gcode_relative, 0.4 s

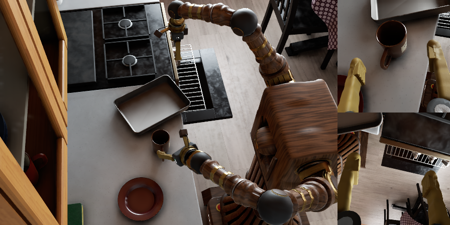R 411 -489 1071, 0 1 -100, 0 -100 -1, 100. L 492 -29 1041, 33 -71 -62, -88 -46 6, 100. Camera 615 692 2330, -8 -56 -83, -99 14 0

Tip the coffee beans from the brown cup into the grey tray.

T2 G91 G1 X3.3 Y-1.4 Z-13.1 A-1.9 B-2.4 C-2.8 S100.0
